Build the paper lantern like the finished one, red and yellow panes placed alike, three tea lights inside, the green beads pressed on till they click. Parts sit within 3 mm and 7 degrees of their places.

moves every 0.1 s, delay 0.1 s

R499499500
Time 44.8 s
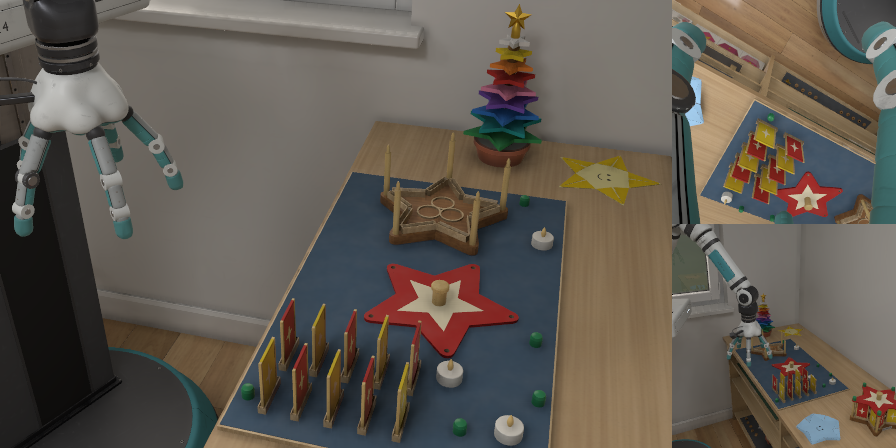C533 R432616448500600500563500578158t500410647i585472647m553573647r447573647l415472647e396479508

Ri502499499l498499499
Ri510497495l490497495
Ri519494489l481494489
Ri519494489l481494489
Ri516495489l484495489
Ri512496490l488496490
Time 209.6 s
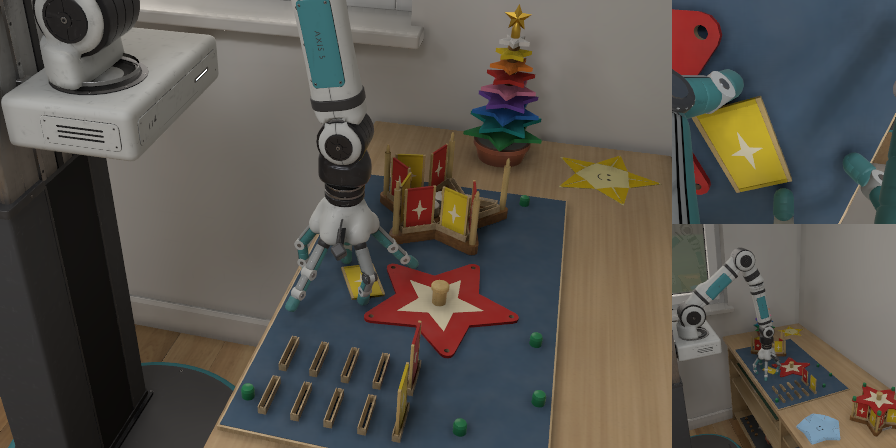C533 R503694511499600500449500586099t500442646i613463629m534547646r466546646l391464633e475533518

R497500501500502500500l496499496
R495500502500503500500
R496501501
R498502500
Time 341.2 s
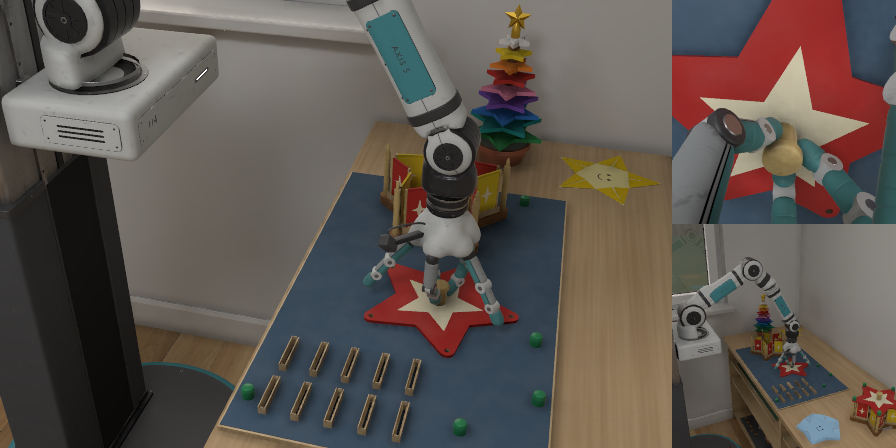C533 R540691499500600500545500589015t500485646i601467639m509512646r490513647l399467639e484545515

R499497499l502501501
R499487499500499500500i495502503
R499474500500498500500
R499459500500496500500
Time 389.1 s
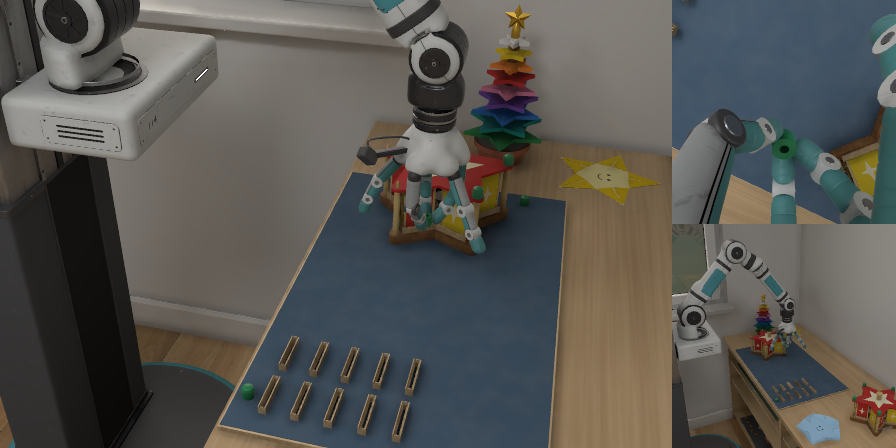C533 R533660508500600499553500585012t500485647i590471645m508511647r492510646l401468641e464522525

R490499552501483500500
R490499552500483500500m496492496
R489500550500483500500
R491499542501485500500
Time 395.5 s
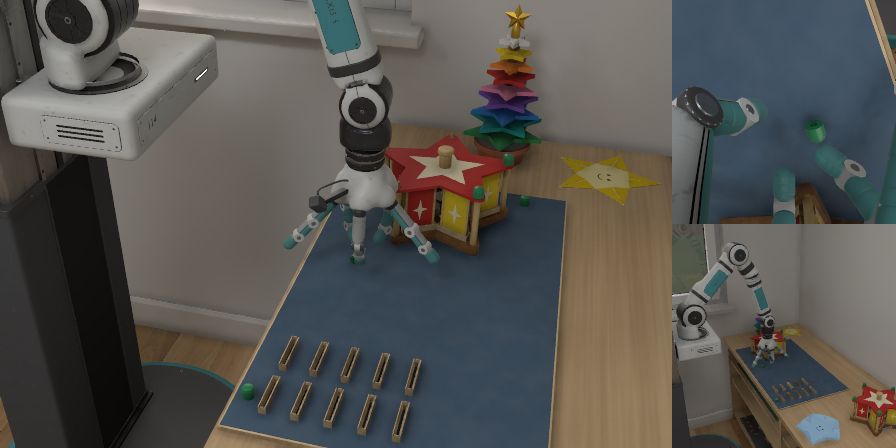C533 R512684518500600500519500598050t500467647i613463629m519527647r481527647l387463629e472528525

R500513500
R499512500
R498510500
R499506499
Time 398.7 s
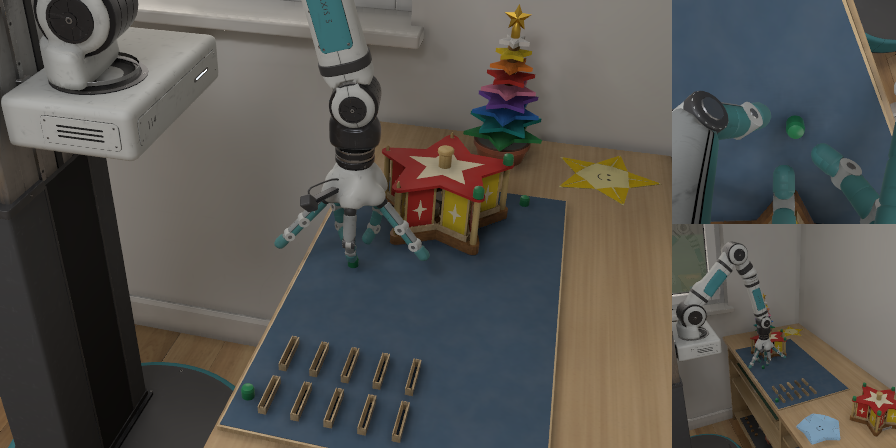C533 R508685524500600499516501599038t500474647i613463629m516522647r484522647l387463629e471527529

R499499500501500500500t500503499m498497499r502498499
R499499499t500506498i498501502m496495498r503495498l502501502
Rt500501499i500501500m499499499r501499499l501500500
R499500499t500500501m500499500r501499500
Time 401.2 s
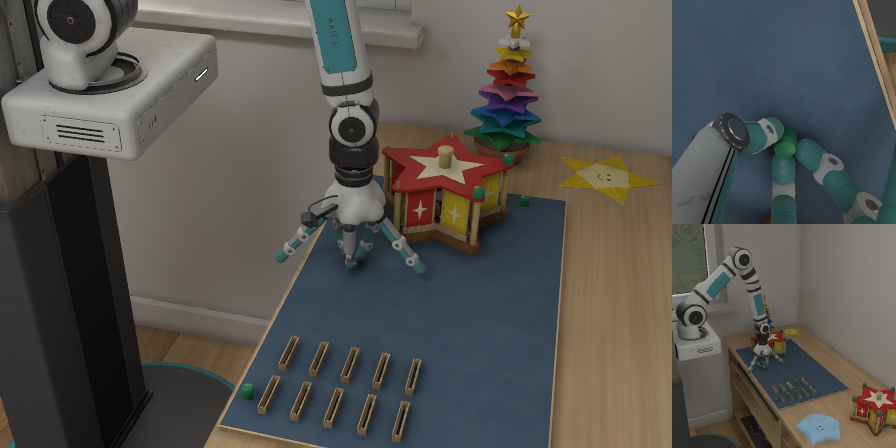C533 R507694525500600500516500599014t500486647i613464629m509513647r491512647l387463629e478534528

Ri494502505l507503506
Rt500509495i494502505l506502505
Ri494502505m495494496r505493496l506502505
Ri494502505l506502505
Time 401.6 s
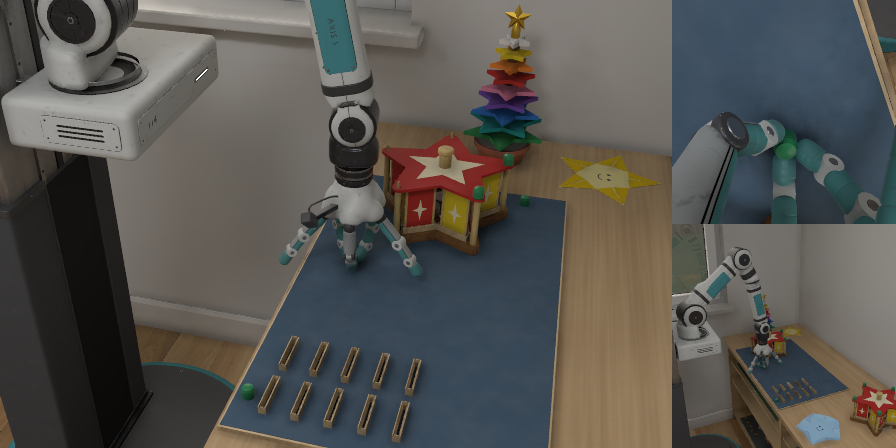C533 R508694525500600500516500599013t500487646i606466635m510513646r491512646l394466635e478534528

Ri494502504l506502504
R499497499i494502504l503501502
R499486500i494502504
R500473500i494502504l504501502
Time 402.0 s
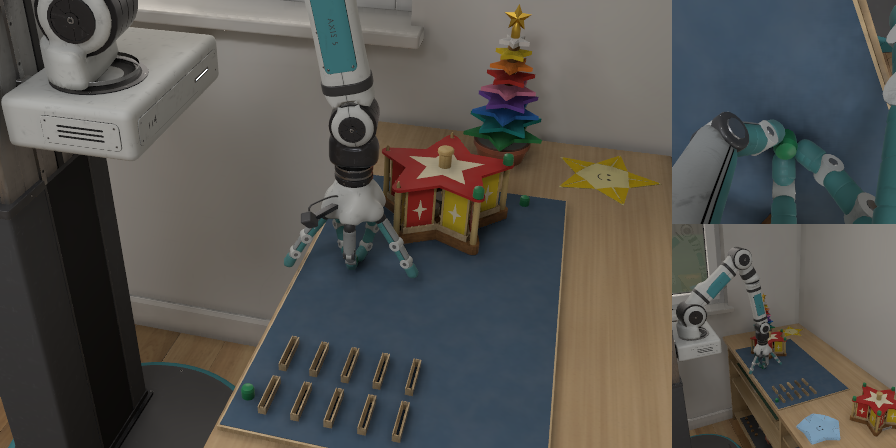C533 R507693525500600500516500599013t500487646i599468640m509513646r491512647l400468640e476532528

R502459503
R506451506
R512449512t500508496i499500500m496493496l504501502
R519453517l504501502
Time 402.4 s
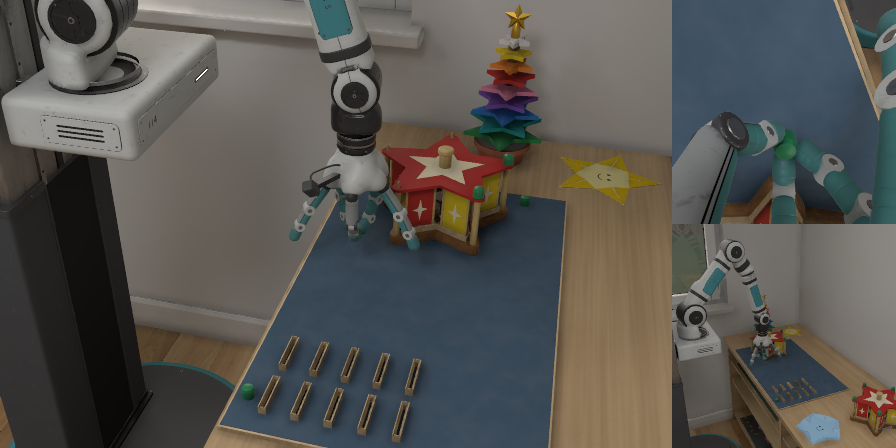C533 R510675527501600500516500599013t500487646i594470644m509513646r491512647l405469642e462520532

R527463524
R532473529i498501501r505494496l504501502
R530485527
R523493521
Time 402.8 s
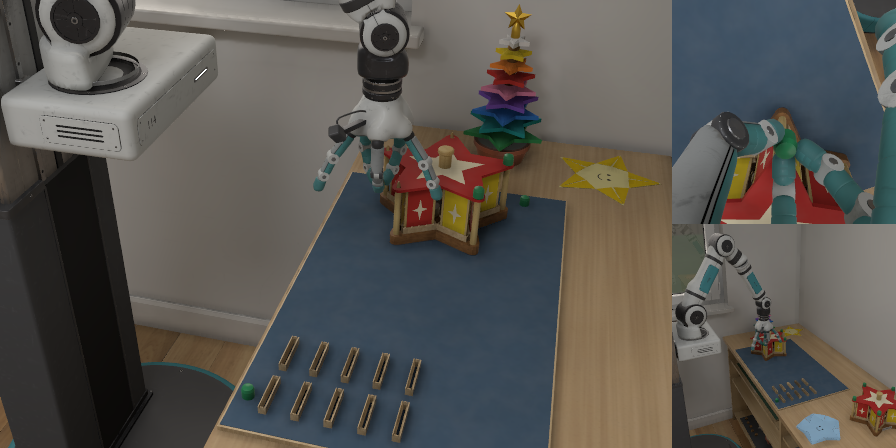C533 R522661538500600500516500599013t500487647i593470644m510513646r491512646l409470644e460518537

R512498511
hold
hold
hold
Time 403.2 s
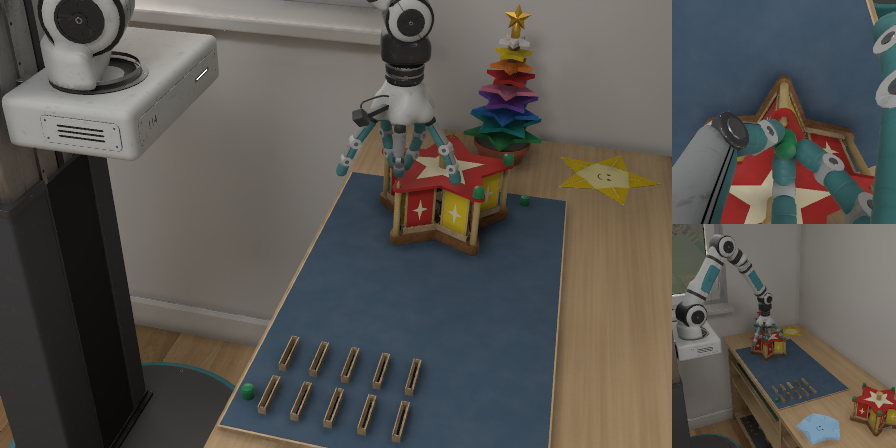C533 R527660542500600500516500599013t500487647i591471644m510513646r491512646l410470645e461519539

R499504499
R499508499
R499509499
R499508499
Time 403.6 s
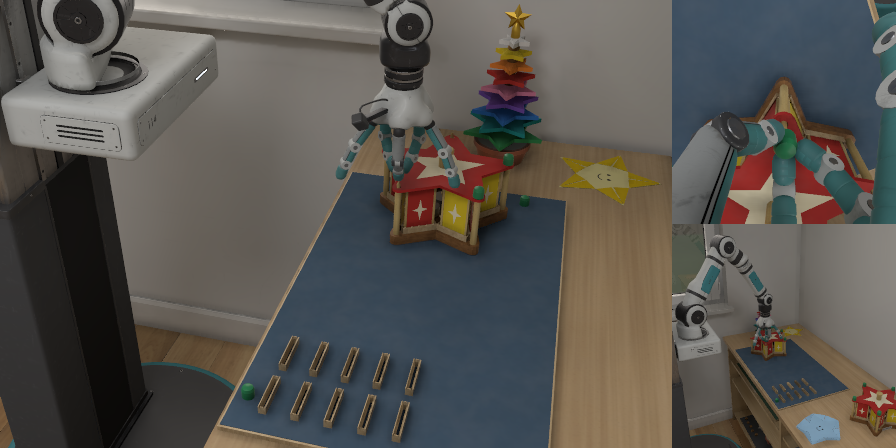C533 R527663542500600500516500599013t500487647i591471644m510513646r491512646l410470645e463520539

R498507499
R498505499
R499504499
hold
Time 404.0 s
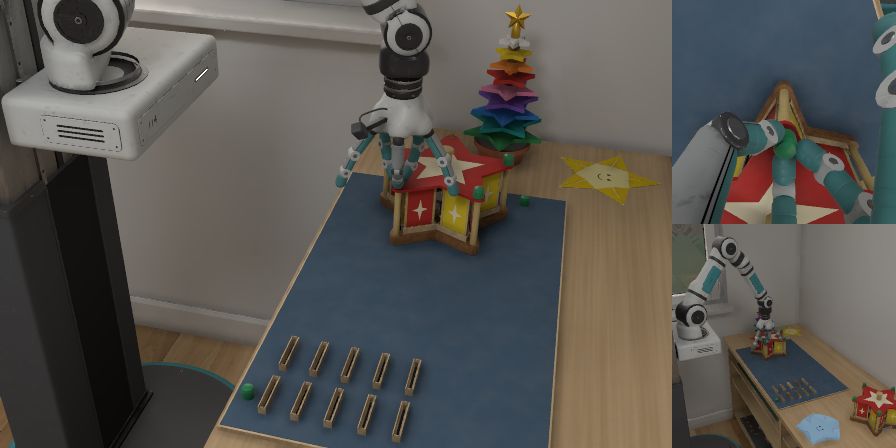C533 R526666542500600500516500599013t500487647i591471644m510513646r491512646l410470645e465522539

R499501500
hold
hold
hold
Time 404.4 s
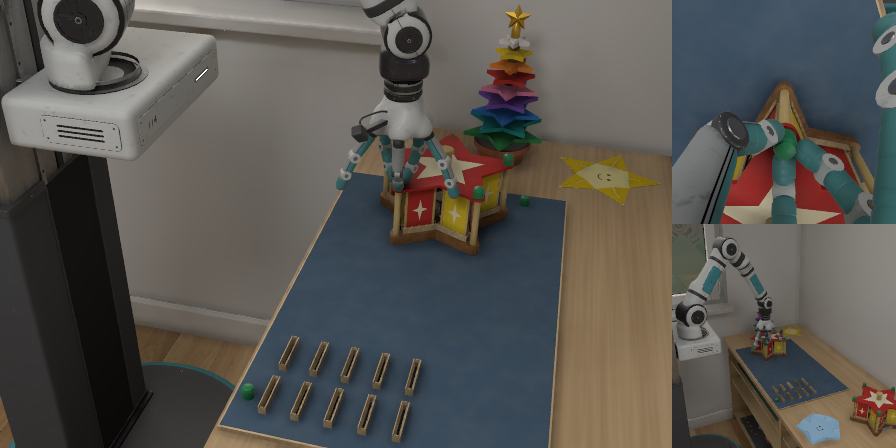C533 R527666542500600500516500599013t500487647i591471644m509513646r491512646l410470645e465522539

Rt500504498i499500500m498497498r502497498
Rt500501500i499500500m500499500r501500500
Rt500499500i501500500m500501500r500501500
Ri501500500m501501500r500501500
Rt500499500m501501500r499501500
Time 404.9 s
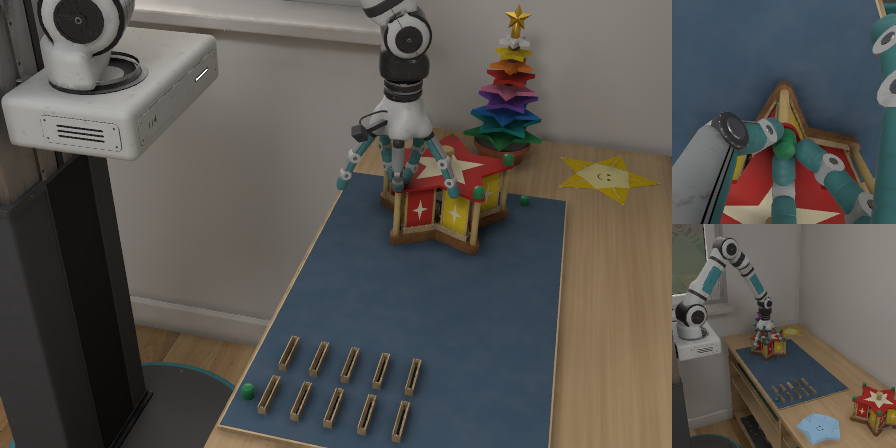C533 R527666542500600500516500599015t500485647i591471644m510513646r491513647l410470645e465522539

Rt500499500m501501500
Rt500496499m503503500r497504500
R499499499t500496499m502503500r498503500
Rt500496500i505498497m501502500l495498497
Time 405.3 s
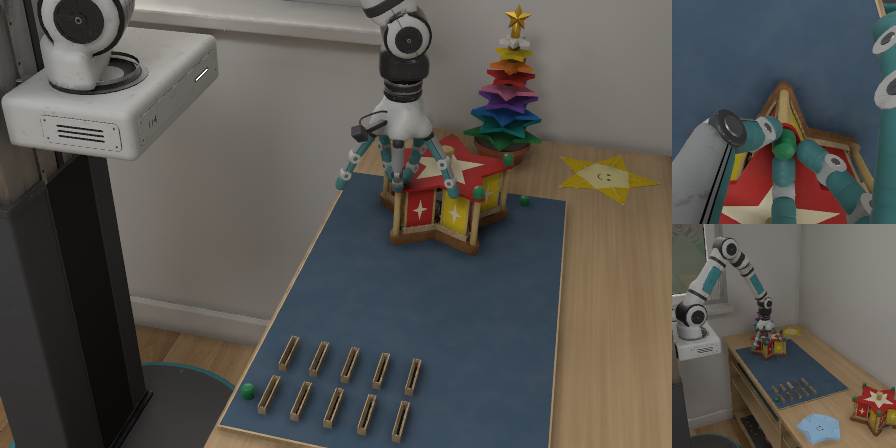C533 R526666542500600500516500599020t500483647i592471644m511515646r489514647l410470645e465522539

Rt500498500i511496493l487496492
Ri516495489l484495490
Ri515495489
Ri511496491l489497492
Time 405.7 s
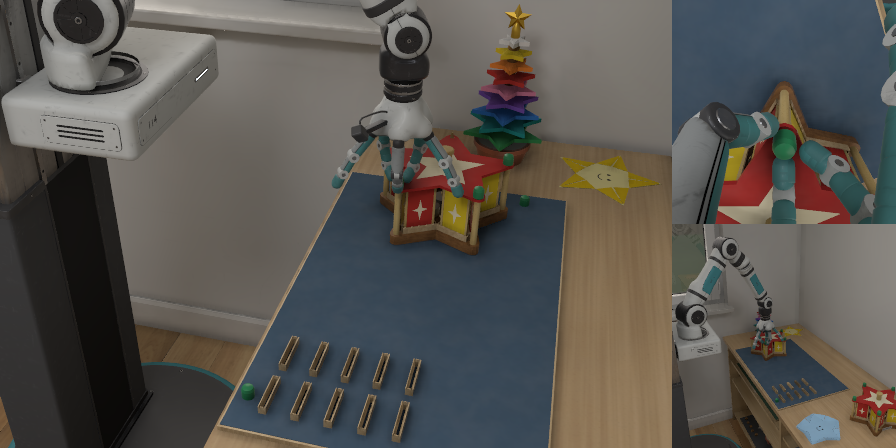C533 R527666542500600500516500599024t500480647i603467637m512516646r488516647l397466637e465522539

Ri507497494l492498493
hold
R499497499
R499493499i501500499l498499498
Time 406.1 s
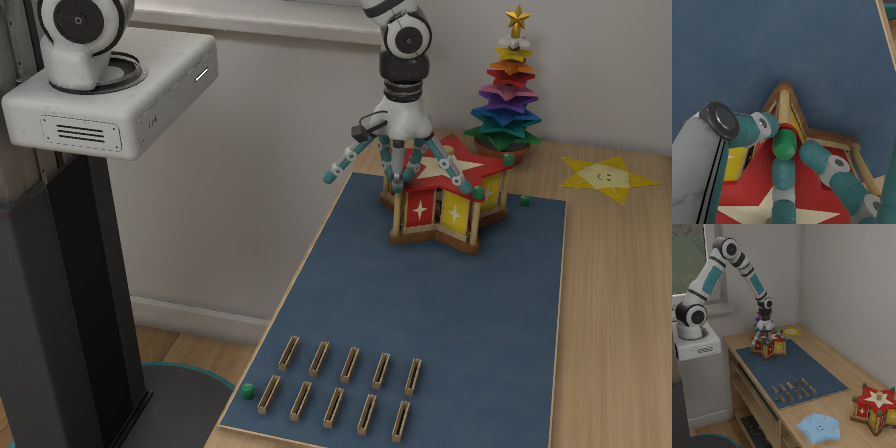C533 R527666542500600500516500599024t500480646i612463630m512516646r488516647l391465633e465522539

R498489500t500503500m498498500r503497499l496499496
R498487500t500505500m497497500r504496499
R498489499m497496500r503496500
R499492499t500505500m498496500r502496500
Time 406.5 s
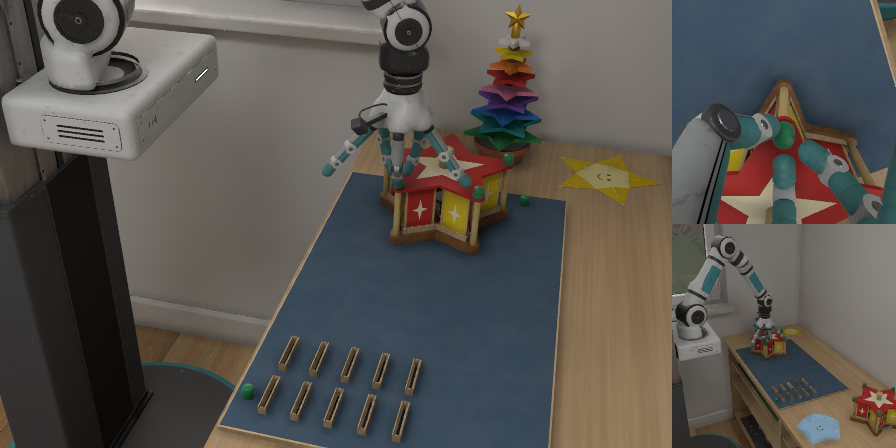C533 R526662542500600500516500599018t500483647i613463629m510515646r491514646l391465633e462519539

Rt500505500m498496500r502496500
Rt500505500m497496500r503496500
Rt500505500m497496500r503496500
R498500499t500505500m497496500r503496500
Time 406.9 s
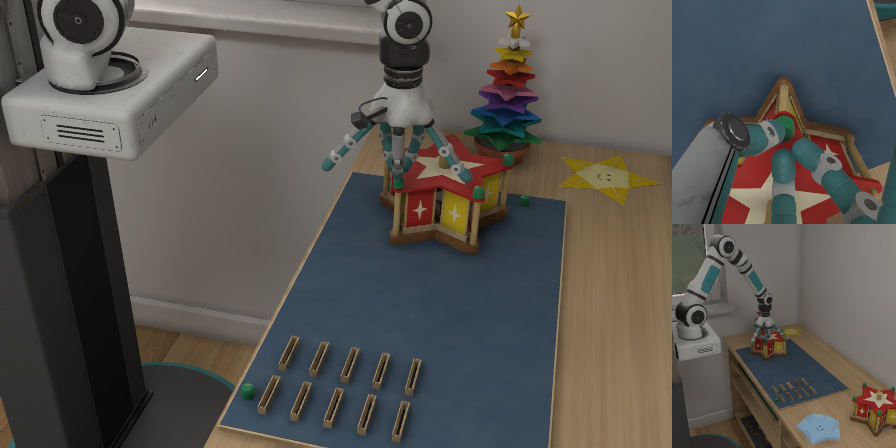C533 R526661542500600500516500599008t500489647i613463629m508511647r493510647l391465633e462519539

R498502499t500505500m497496500r504495501
R499503499t500505500m496495500r505494502l496498496
R499504500m495494502
R499505500t500505497i499500501m494495497r506494496
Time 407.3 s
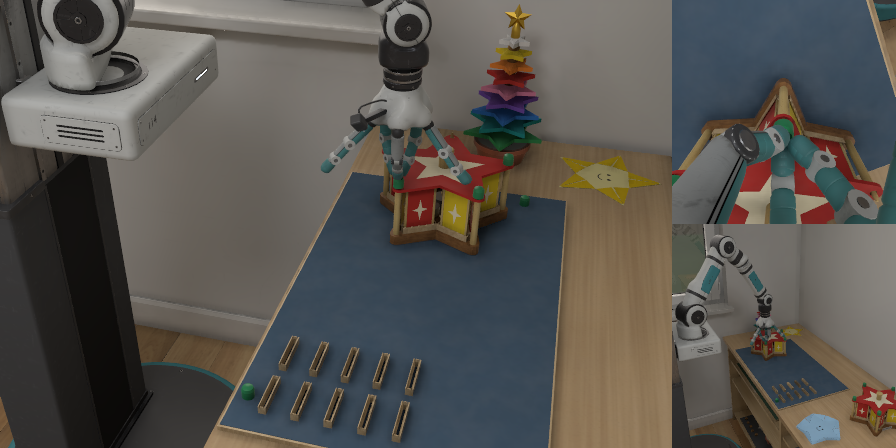C533 R526662542500600500516500599001t500494647i613463629m507507648r494506650l391465633e463520539

R498507499t500517489i496501504m488487488r513484490l499500499
R498510499t500524483i494502505m484482481r518479484l502501502
R498512499t500520487i494502505m487486486r516482488l503501503
R498514499t500516490m489489490r513486490
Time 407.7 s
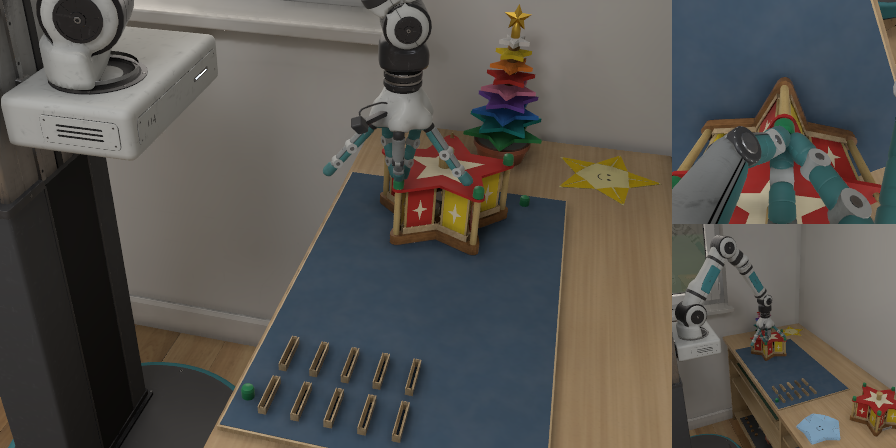C533 R527663542501600500516500599000t500494647i609465633m507505648r495504650l392465634e463520539

R498516499t500512493i495502504m491492493r510490493
Rt500508496i497501502m494495495r507493495
Ri499500501l499500499
Ri502500499l498499498
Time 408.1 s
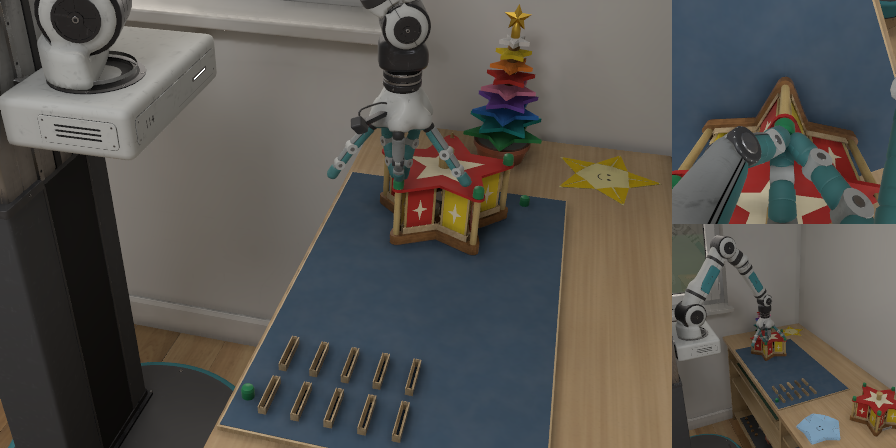C533 R527663542501600500516500599000t500494647i604466637m507505648r495505650l393465635e463520539

hold
R497510499i501500499m493495496l500500499
R497498499i502499498l501500501
R493489493
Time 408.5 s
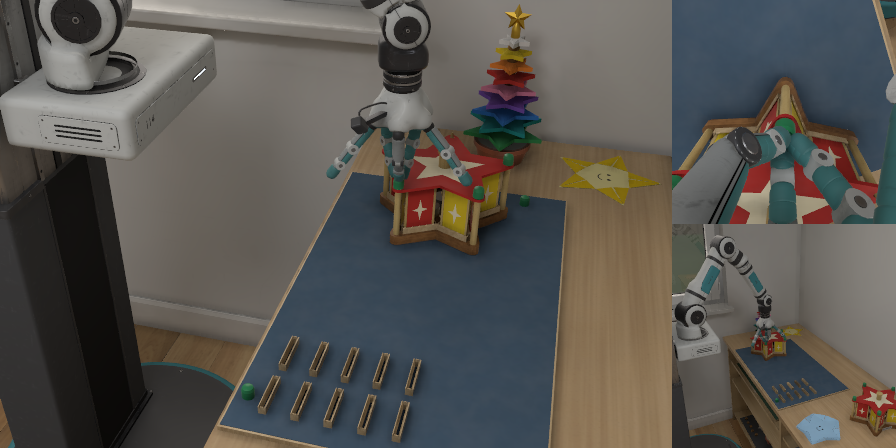C533 R527663542501600500516500599000t500494647i606466635m507506648r495505650l393465634e463520539

R487483481500498501500i501499499
R479483468500497500500t500505497m494496496r507494496
R473488458500497500500t500496499i502499498m499502498r501501499l498500498
R471494453500497500500t500486500i505499496m504509499r495509498l496499496
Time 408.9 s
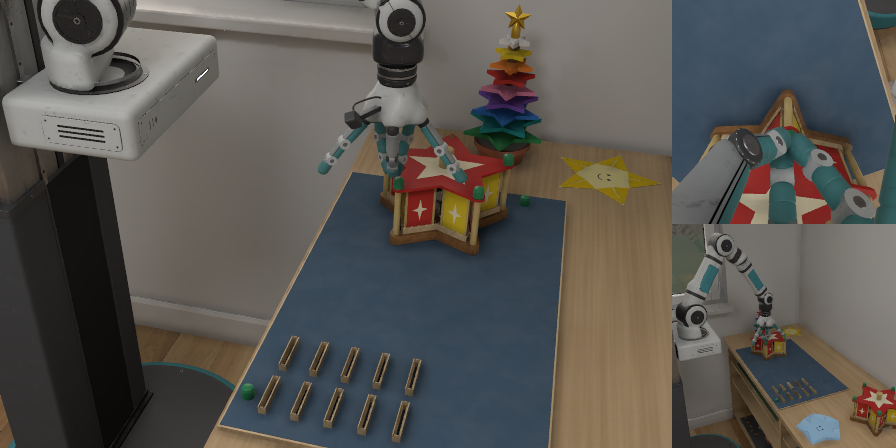C533 R520657532500600500513500599000t500495647i607465634m507506648r494505651l393465634e454515534

R470497452500496500500t500481502i505499495m506512500r493512498
R470498452500496500500t500487500m505510500r492513499l496499497
R470499452499496500500r495509498
R470500452499496500500i502499498m502503500
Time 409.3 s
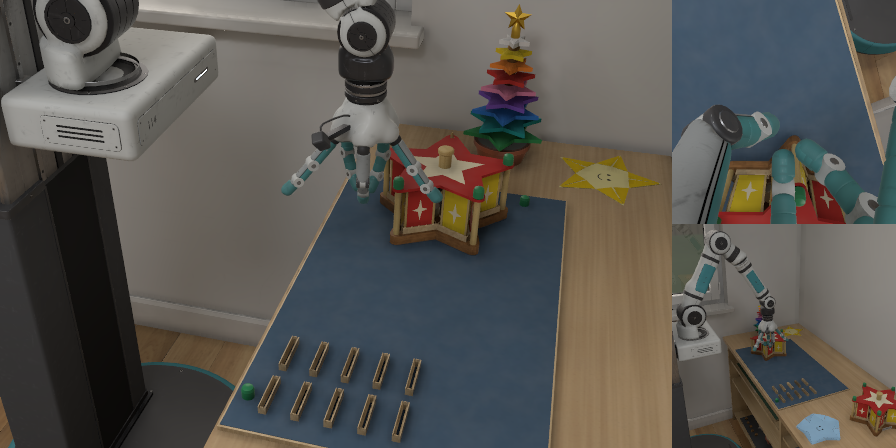C533 R508656512501600501507499600024t500478647i610465632m512516647r488515648l392465633e447512526

R470500452499497501500i502499498l497499497
R470501452499497501500
R470502452499496500500i504499496l498499498
R470504452499496500500i504499496
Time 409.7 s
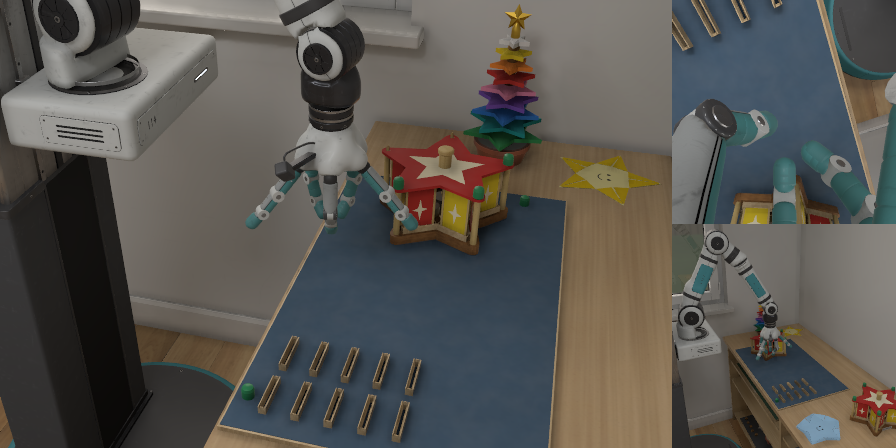C533 R496656491500600501502499600028t500478646i609465632m513518647r487518646l388464630e442511518

R470507453499496501500
R471510453499496501500
R472513453499497500500
R472518455499497500500
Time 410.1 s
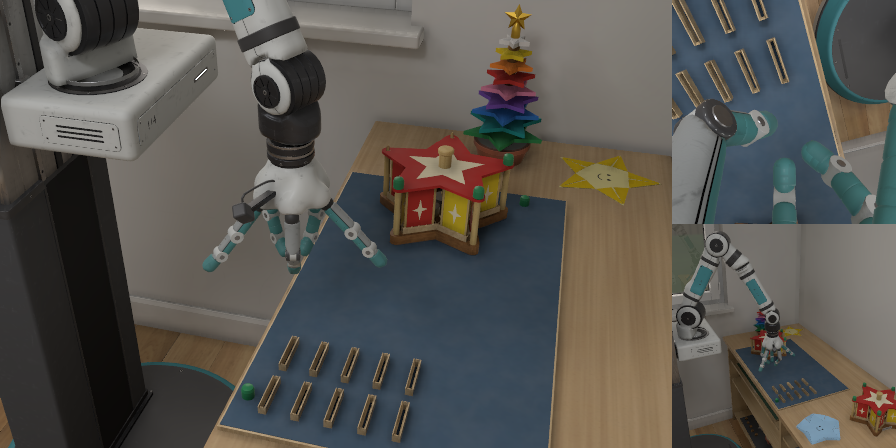C533 R483660471500600501496500600028t500478646i610465632m513518647r487518647l387463629e441513508

R474523457499496500500
R477531462499496500500
R481539469499497501500
R486541478499497501500
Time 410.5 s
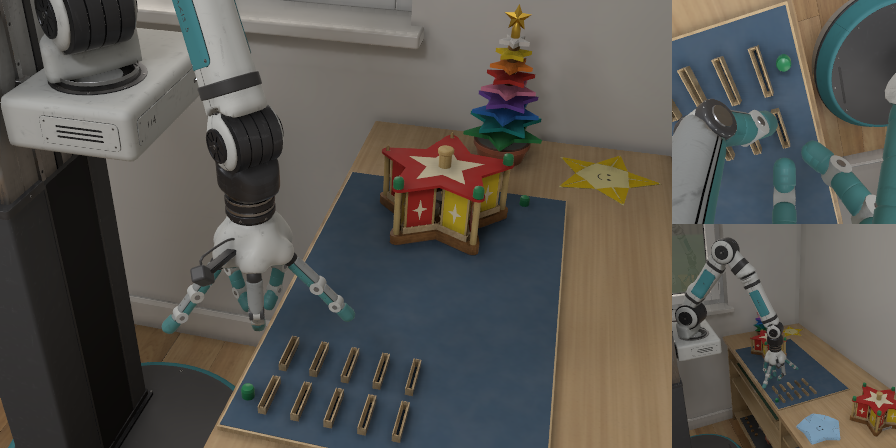C533 R473671454501600501491500600028t500478646i610465632m513518647r487518647l387463629e443522492

R492537488499497500500
R497525496
R499511500
hold
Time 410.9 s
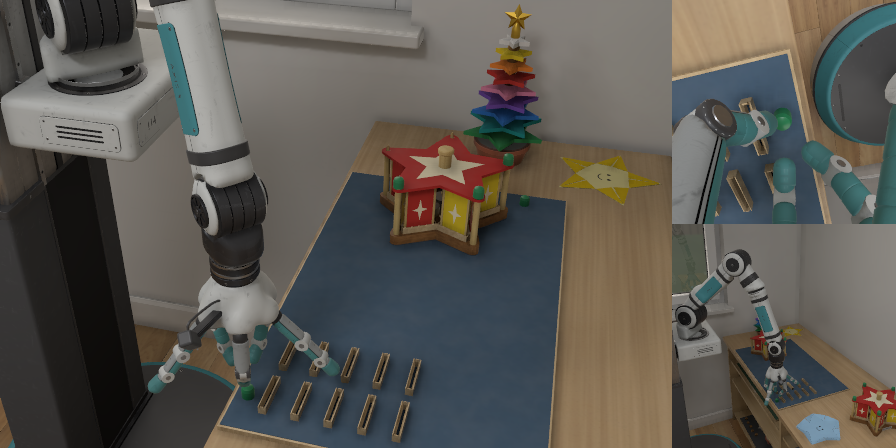C533 R470685449500600500488500599028t500478646i610465632m513518647r487518647l387463629e446529484

R499499501500500500500
hold
hold
R501505502
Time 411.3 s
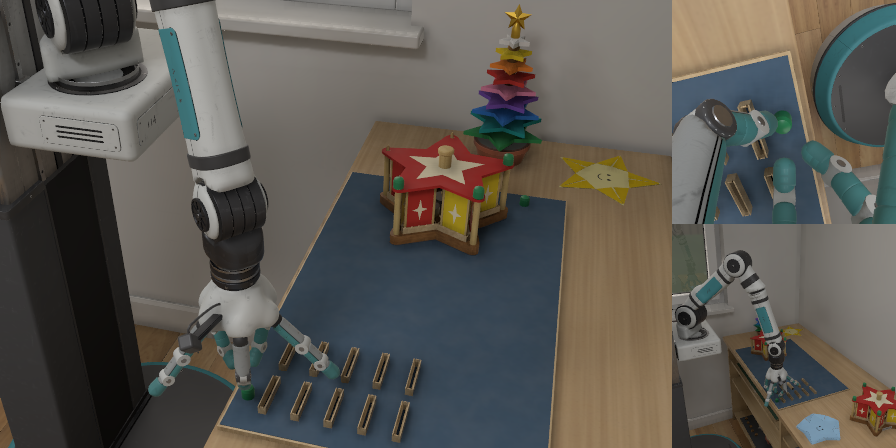C533 R470685449500600500488500599028t500478646i610465632m513518647r487518647l387463629e446529484

R502510503
R502514502
R500515500
R499513500
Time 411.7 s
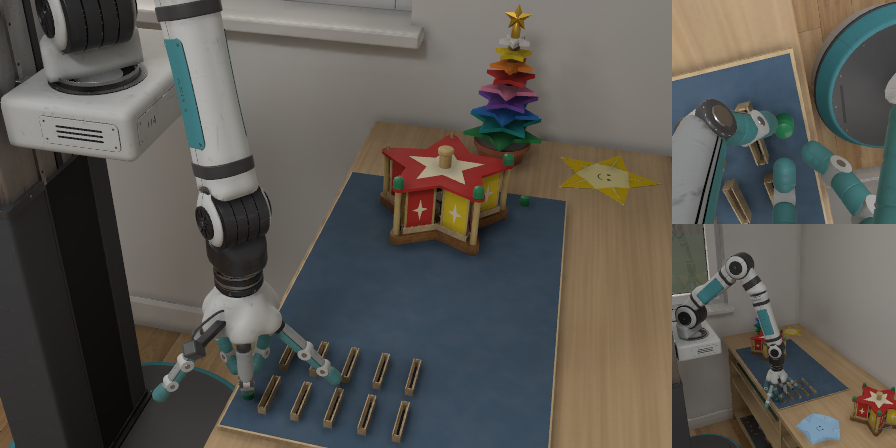C533 R471690450500600500488500599028t500478646i610465632m513518647r487518647l387463629e449534481

R499510500
R499506501
hold
hold
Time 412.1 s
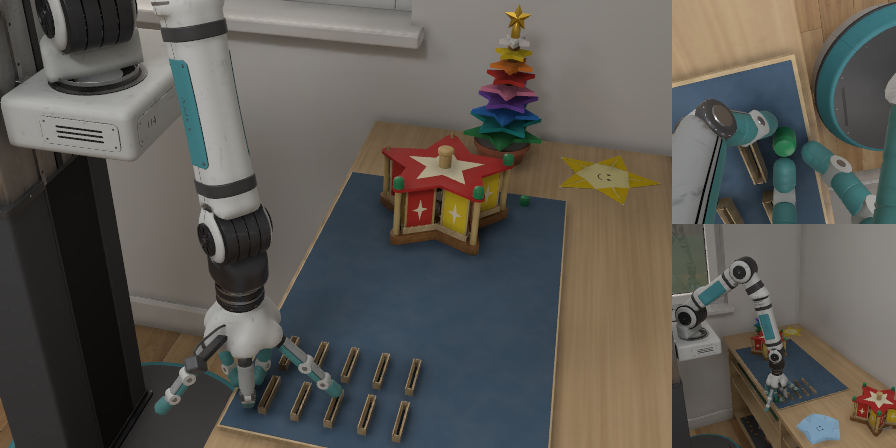C533 R471694450500600500488500599028t500478646i610465632m513518647r487518647l387463629e450536480

Rt500501500i503499497m499498500r501499500
Rt500504500m497495500r502496500
hold
Rt500504500m496495499r503496500
Rt500504500m496495499r503496500
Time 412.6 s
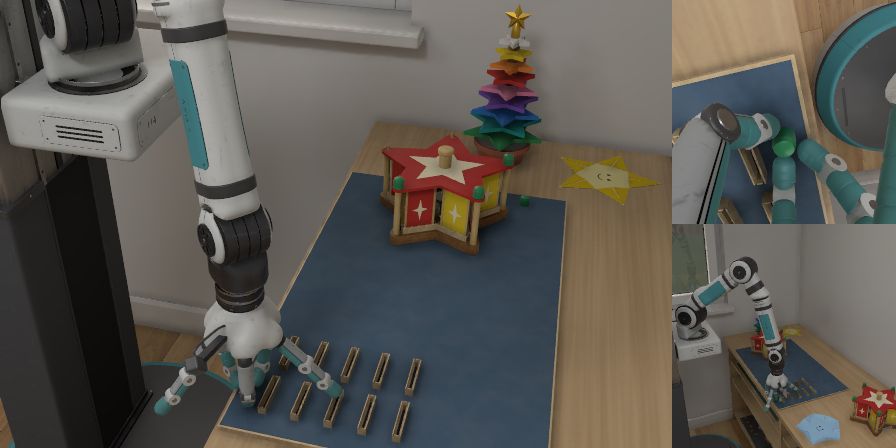C533 R471694450500600500488500599019t500482646i610464632m510514647r489515647l387463629e450536480

Rt500504500m496496500r503496500
Rt500504500m497496500r503496500
Rt500501499m499499499r501499499
Rt500504497i502499498m498496497r502496497l501501501
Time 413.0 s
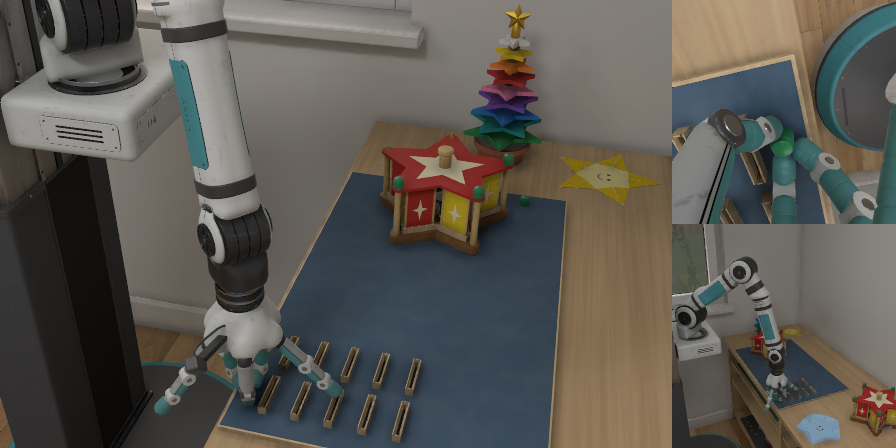C533 R471694450500600500488500599014t500484647i610464632m508512648r491513648l387463629e450536480

Rt500507495i499500501m496494495r504494495l504502504
Rt500509495i495501504m495493495l506502505
Ri493502506m496494496l506502505
Ri493502506r504495497l506502505
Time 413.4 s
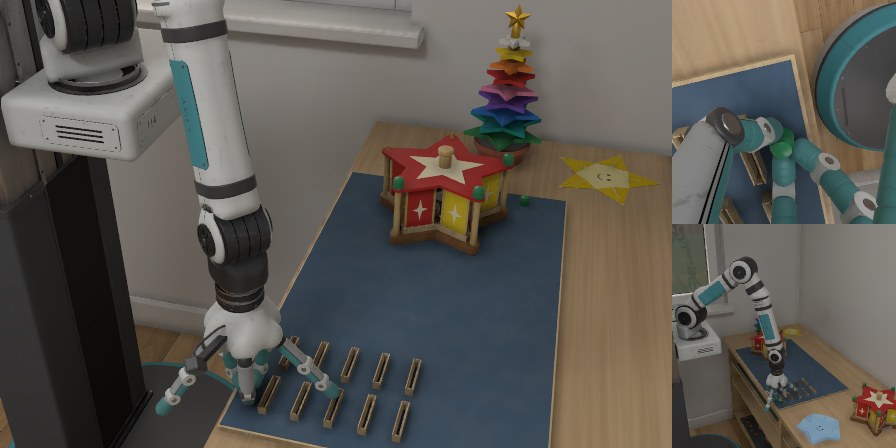C533 R471694450500600500488500599012t500485646i606465635m508510646r491512646l393465634e450536480

Ri494502505l506502505
Rl506502505
Rl506502504
hold
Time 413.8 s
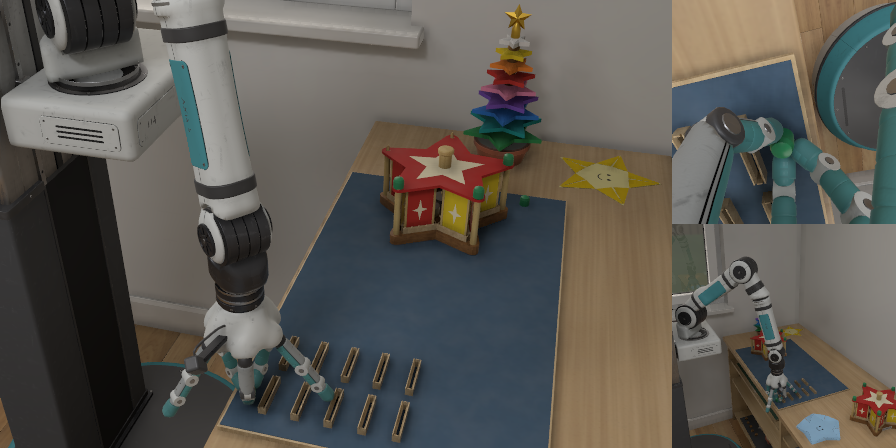C533 R471694450500600500488500599012t500485646i600467640m508511646r491512646l399467639e450536480

hold
R499500501l504501502
Rl506502503
hold
R500499501i499500500l505502503
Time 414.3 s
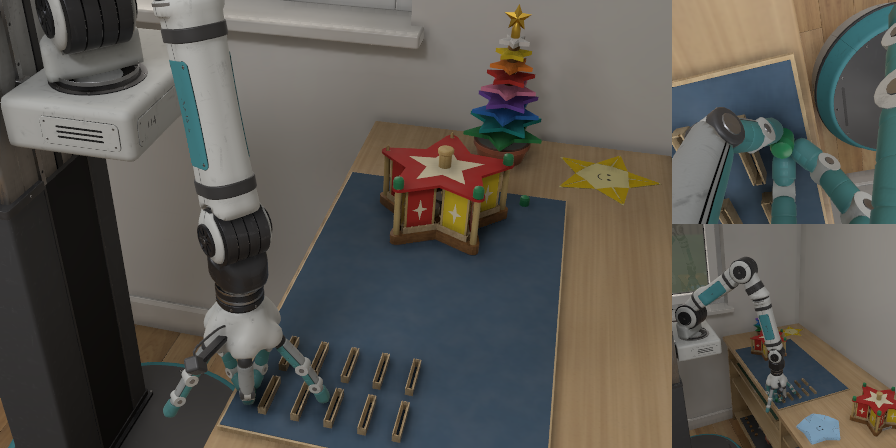C533 R471694450500600500488500599012t500485646i600467640m508511646r491512646l405469642e450536480

Rl505501502
R499492501500499500500i499501501l504501502
R499480501500498500500i496502502
R501466506500496500500
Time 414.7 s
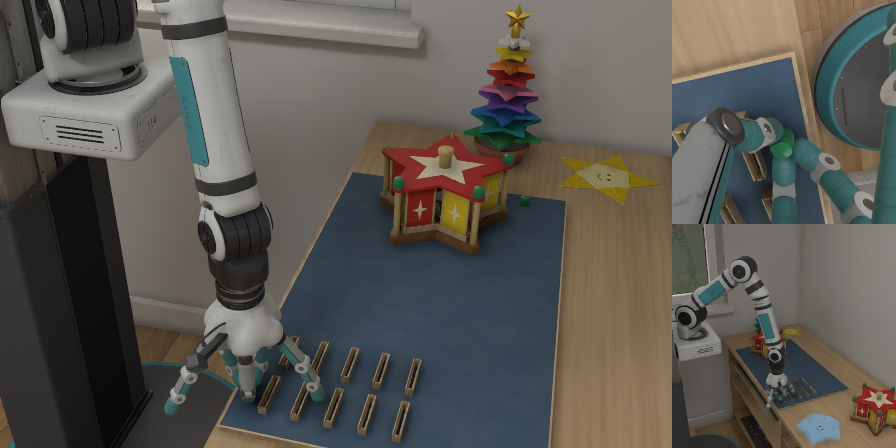C533 R471690450500600500486500599012t500485646i599468641m508511646r491512646l410471645e449533482

R504456512500493500500i498500501
R508453521500491500500i497501502
R512456530500491500500i496501502
R515464537500491500500i497501502
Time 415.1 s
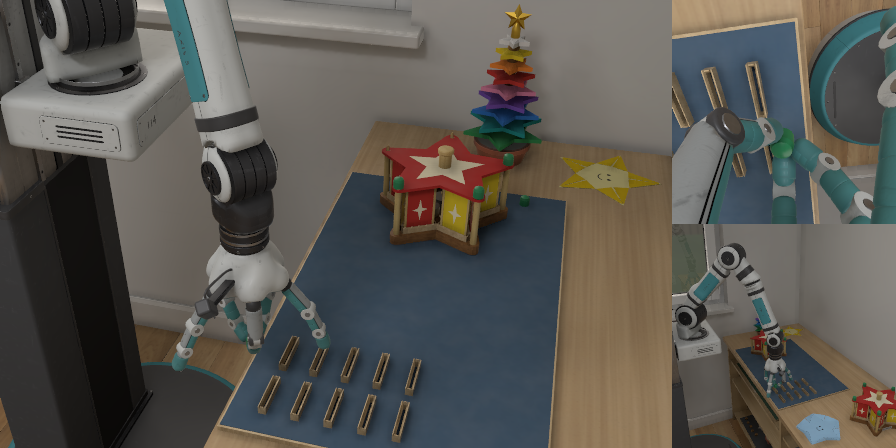C533 R474672458500600500475500597012t500485646i594469643m508511646r491512646l411471645e443519497

R518471542501491500500
R519477546501491500500i499500500
R520482548501491500500i500500499
R520487549501491500500
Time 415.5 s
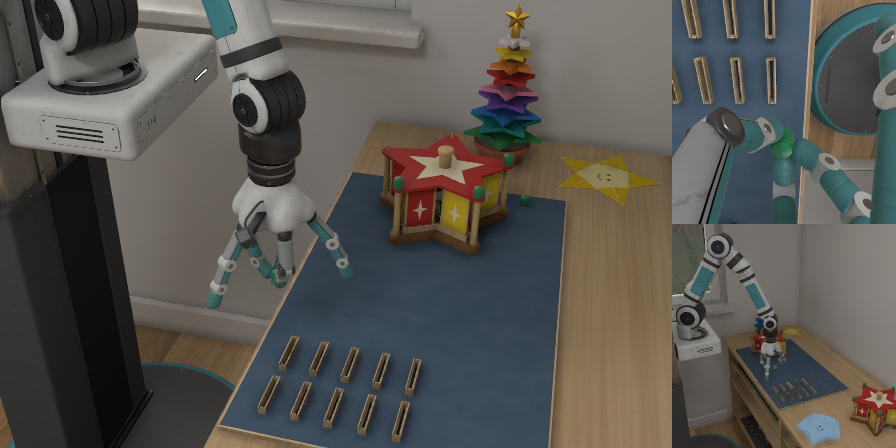C533 R482661478500600500462500592012t500485646i592470644m508511646r491512646l411471645e441512512

R521491549501491500500i498501501
R521494550501491500500
R521496550501491499500
R521497550501491499500
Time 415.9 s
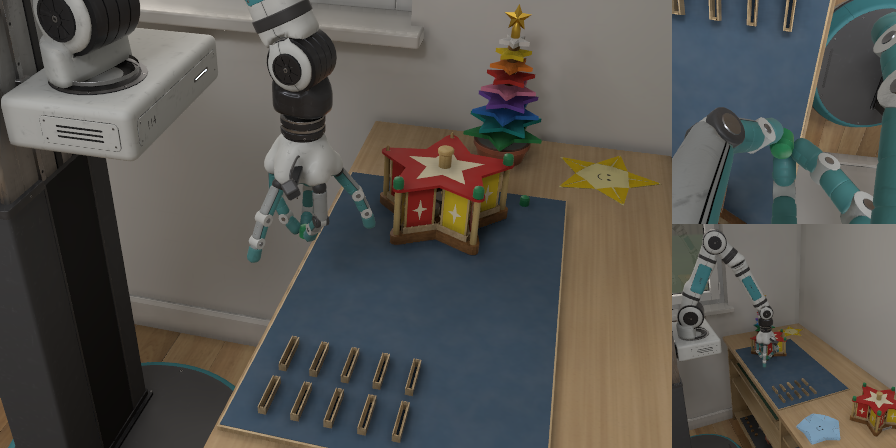C533 R491658499500600500450500586012t500485646i590471645m508511646r491512646l411471645e441510522

R521499550501491500500
R522500550501491500500
R522500550501491499500
R521500551501491499500
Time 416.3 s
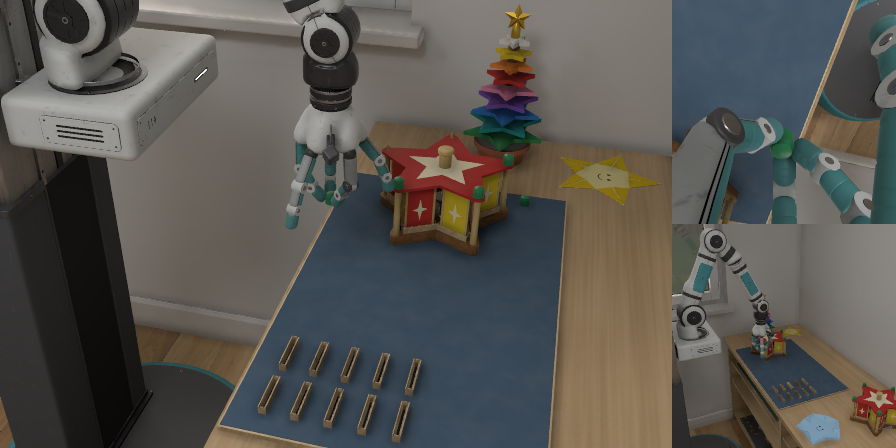C533 R501658521500600499439500579012t500485646i590471645m508511646r491512646l411471645e445510530

R521500551501491500500
R521500550501491500500
R522500550501491499500
R522501550501491499500
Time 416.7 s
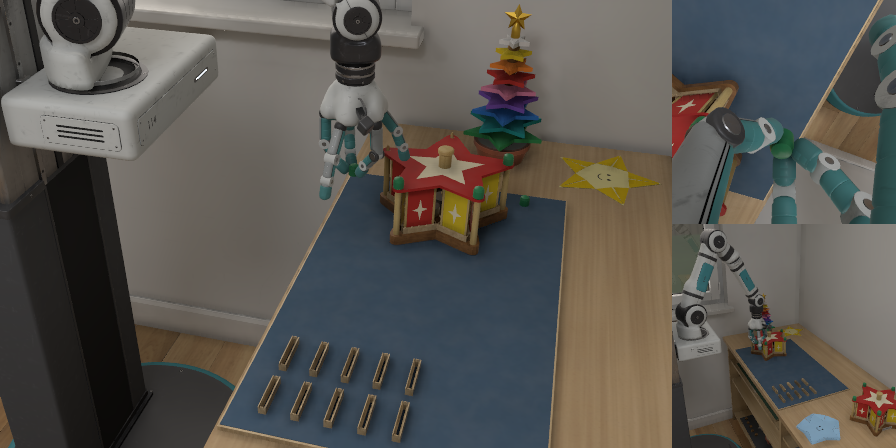C533 R510658543500600499428500570012t500485646i590471645m508511646r492512646l411471645e450513539

R521501550501491500500
R521501549501491500500
R521501549501491500500
R519502545501492499500
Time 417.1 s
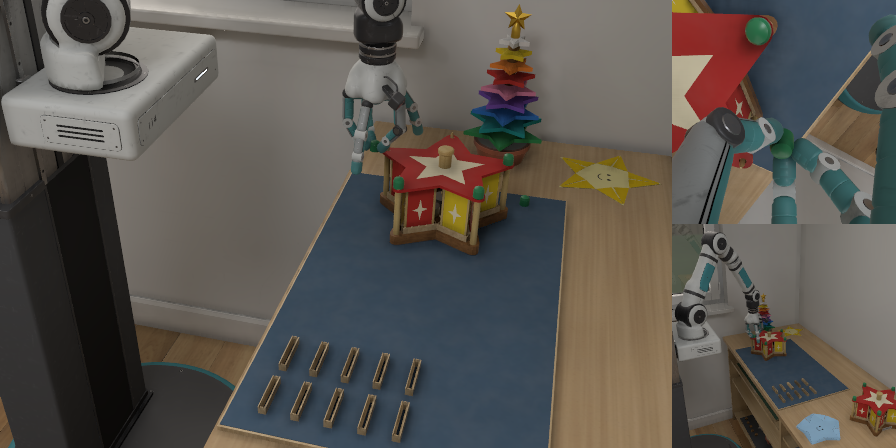C533 R519659564499600499420500559012t500485646i590471645m508511646r492512646l411471645e457517548

R514503536501494499500
R509503522501496500500
R503501508i499500500r503493496
hold
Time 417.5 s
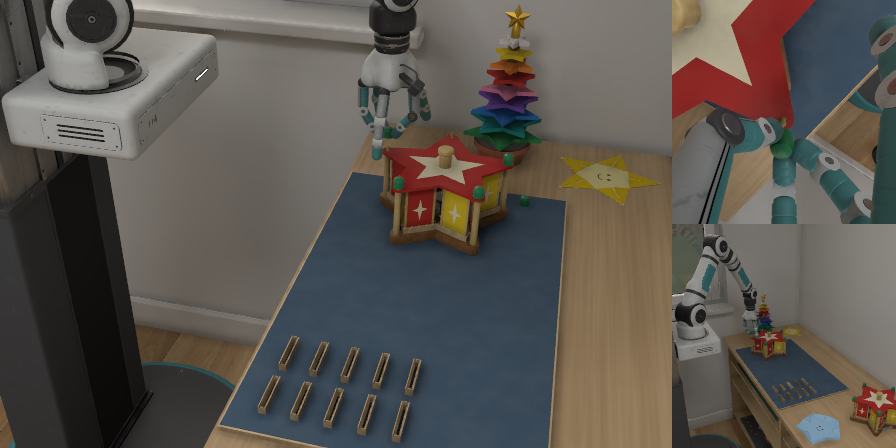C533 R524660575499600500416500554012t500485646i590471645m508511646r491512646l411471645e461520553

hold
R499499500
R499502499
R498507498
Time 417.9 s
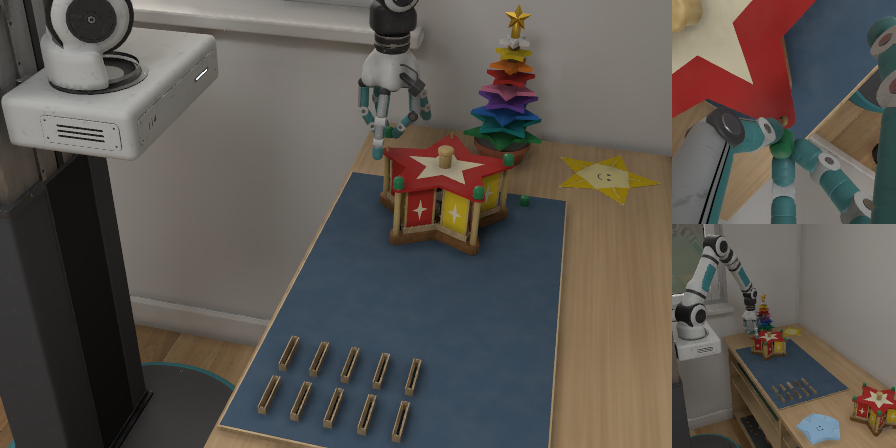C533 R524660575500600500416500554012t500485646i589471645m508510646r491512646l411471645e461520553

R498509498
R498509499
R499507499
R499506499
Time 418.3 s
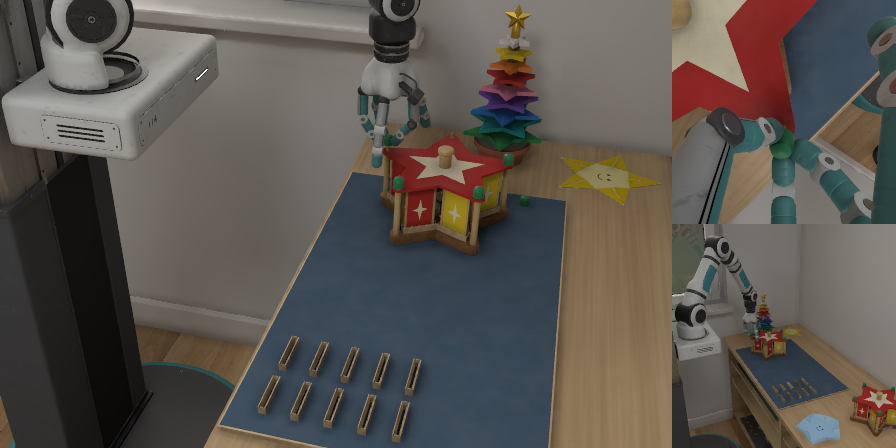C533 R524664575500600500416500554012t500485646i589471645m508510646r491512646l411471645e463522554

R499504499r504494497
R499503499
R499502499
hold
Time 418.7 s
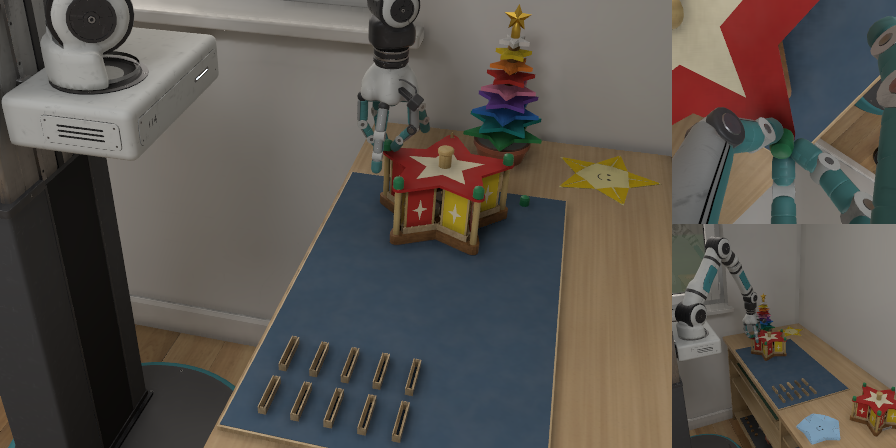C533 R524666574500600500416500554012t500485646i589471645m508510646r491512646l411471645e464523554

R499499500
hold
hold
hold
hold
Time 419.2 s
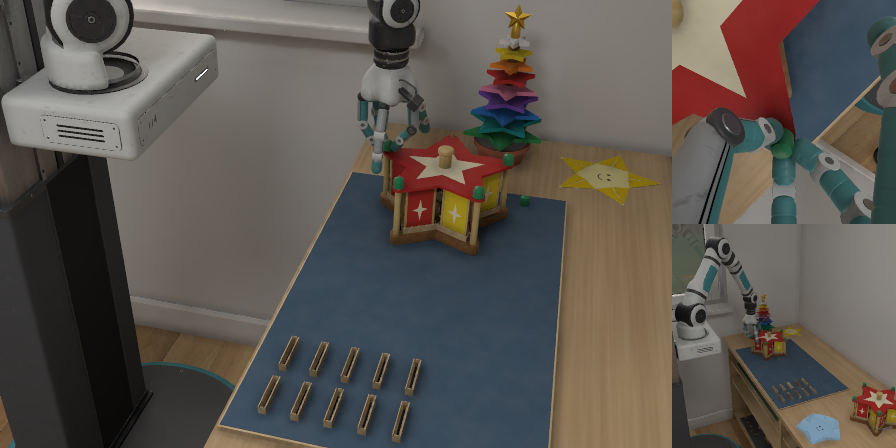C533 R524666575500600500416500554012t500485646i589471645m508510646r491512646l411471645e464523554

R499500498
hold
hold
hold
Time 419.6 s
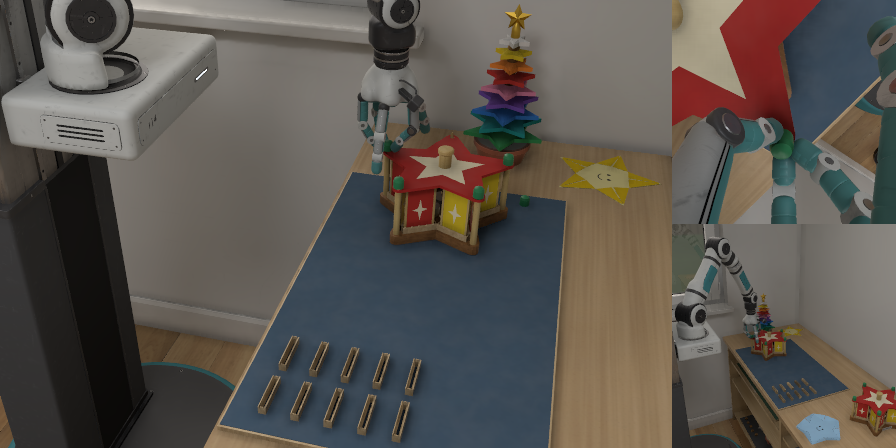C533 R524666574500600500416500554012t500485646i589471645m507510646r491512646l411471645e464523554

Rt500504498m498497498r502497498
Rt500499500m500499500r500499500
Rm500501500r500501500
Rt500499500m501501500r499501500
Rt500499500
